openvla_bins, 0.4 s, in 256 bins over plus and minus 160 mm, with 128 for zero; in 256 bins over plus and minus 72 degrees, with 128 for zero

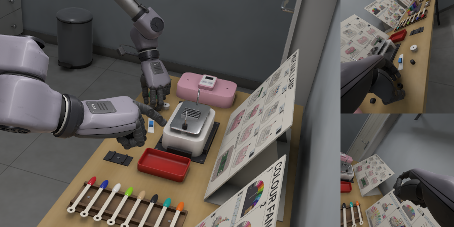R -62 54 783, 35 66 66, 83 -54 11, 0, tips 32 78 95, 26 110 122, 5 41 64, -11 37 59, -27 36 54. L -64 -28 1427, -10 84 53, -46 -51 73, 33, tips 15 -22 124, 23 -71 125, 5 -70 125, -11 -40 65, -27 -38 59. Base. Camera 759, 10 -84 -53

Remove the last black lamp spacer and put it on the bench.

128 128 128 128 128 128 0 128 128 128 128 128 128 128 128 128 128 128 128 128 128 128 143 105 87 127 135 132 65 128 128 129 128 129 129 128 129 128 128 128 128 128 128 129 128 128 128
